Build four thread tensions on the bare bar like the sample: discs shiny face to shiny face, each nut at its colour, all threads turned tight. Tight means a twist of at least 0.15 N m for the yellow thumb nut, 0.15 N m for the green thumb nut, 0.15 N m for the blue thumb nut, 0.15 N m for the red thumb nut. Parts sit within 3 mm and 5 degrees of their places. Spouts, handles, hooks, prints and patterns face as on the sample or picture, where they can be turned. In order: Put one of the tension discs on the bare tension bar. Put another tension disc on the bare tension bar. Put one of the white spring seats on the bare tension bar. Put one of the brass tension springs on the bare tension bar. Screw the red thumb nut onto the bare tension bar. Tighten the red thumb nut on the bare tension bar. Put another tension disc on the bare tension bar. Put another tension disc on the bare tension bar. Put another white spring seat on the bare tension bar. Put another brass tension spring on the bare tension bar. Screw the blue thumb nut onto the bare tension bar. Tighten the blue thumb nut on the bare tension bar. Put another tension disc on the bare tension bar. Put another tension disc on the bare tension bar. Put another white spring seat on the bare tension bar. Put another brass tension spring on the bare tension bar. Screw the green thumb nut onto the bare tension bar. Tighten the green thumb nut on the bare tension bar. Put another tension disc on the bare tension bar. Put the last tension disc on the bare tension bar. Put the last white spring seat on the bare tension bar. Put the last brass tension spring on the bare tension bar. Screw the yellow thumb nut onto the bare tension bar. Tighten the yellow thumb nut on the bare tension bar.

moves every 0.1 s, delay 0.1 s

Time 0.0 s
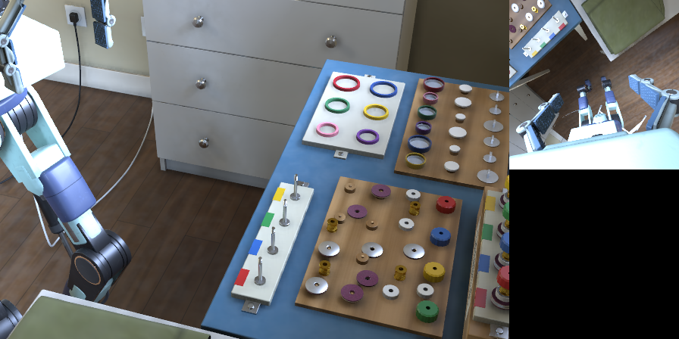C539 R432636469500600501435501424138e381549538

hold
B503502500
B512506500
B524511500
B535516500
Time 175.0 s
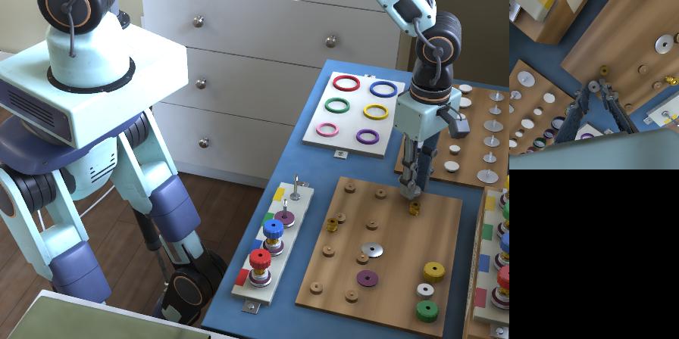C539 R566714500500600500422500437024e502587516

R475475491500494500500
R460481487500491500500
R452486486500489501500
R450489485500488501500
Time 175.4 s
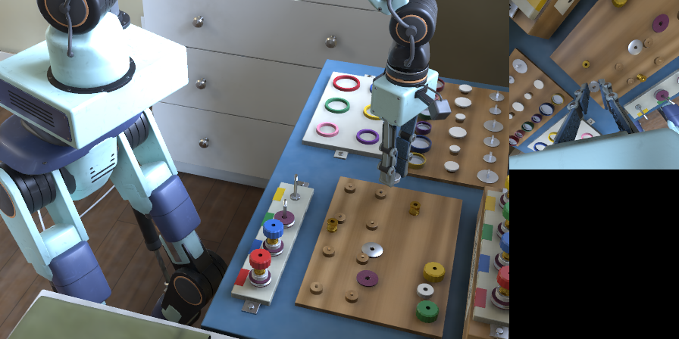C539 R553704496501600500429501429024e492576515

R450491484500487501500
R449491483500486501500
R449495484500486501500
R450499485500487501500
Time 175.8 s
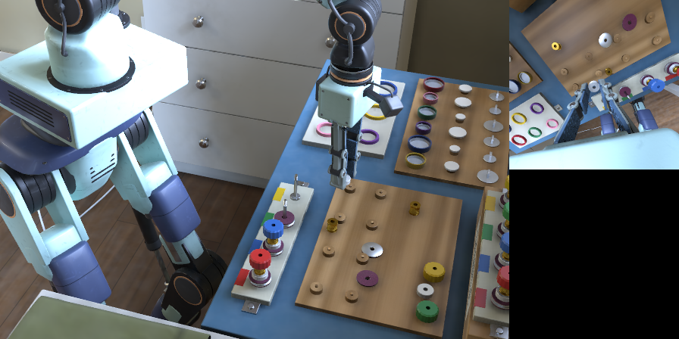C539 R530699490501600500445501416024e477564511

R455503486500488501500
R463505488500489501500
R475505491500490501500
R484504495499492501500
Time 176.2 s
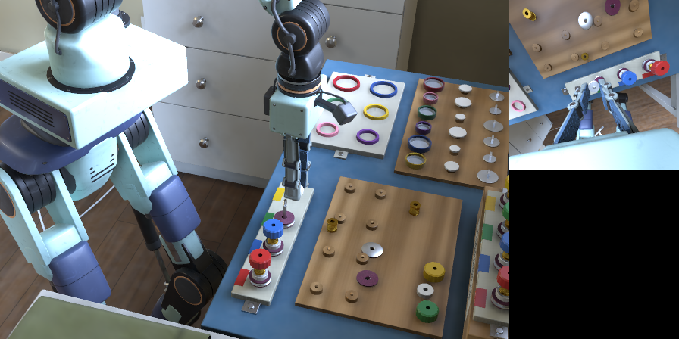C539 R512701485501600500461501408024e467559508

R492502498499495501500
R498500499
hold
hold
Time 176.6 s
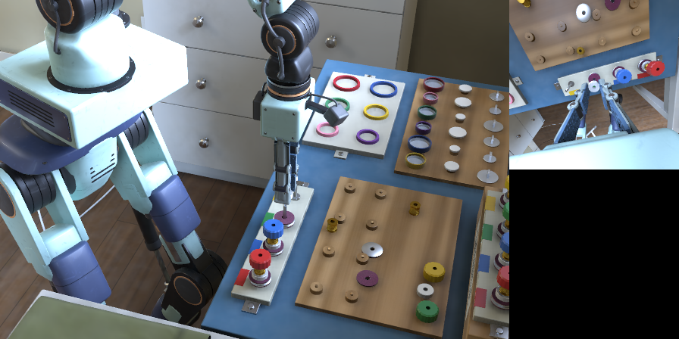C539 R509701484500600500467500406024e465559507

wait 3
R500502500
R500503500
R500504500
R500504500
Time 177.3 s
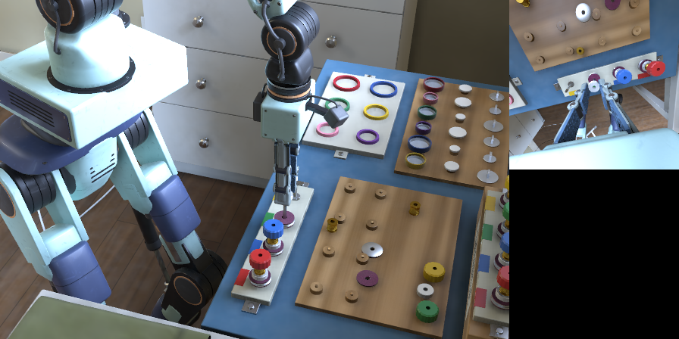C539 R509702484500600500467500406024e466559507

R500504500
R500506500
R500509500
R500512501
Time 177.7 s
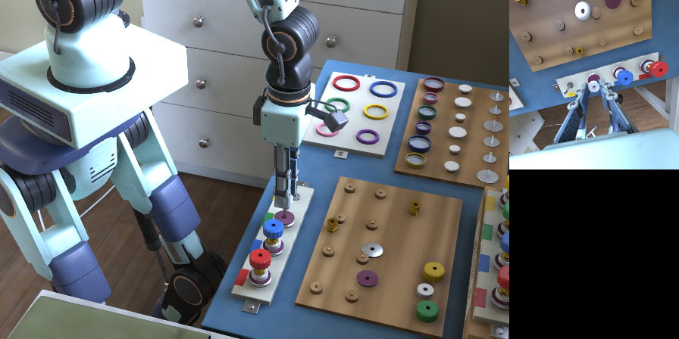C539 R509704484500600500467500406024e467560506

R500514501
R500516500
R500514500
R500510500
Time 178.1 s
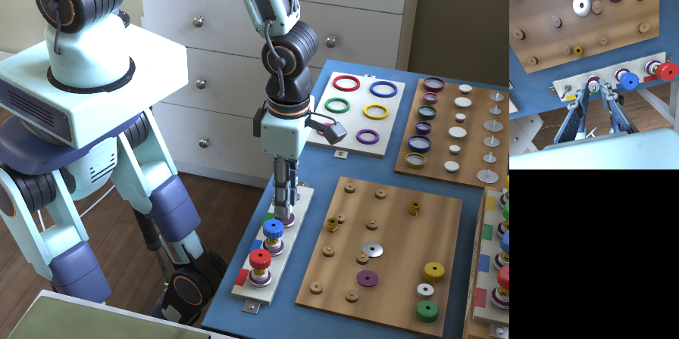C539 R509710484500600500467500406024e472563503

R500505500
hold
hold
R500500500
hold
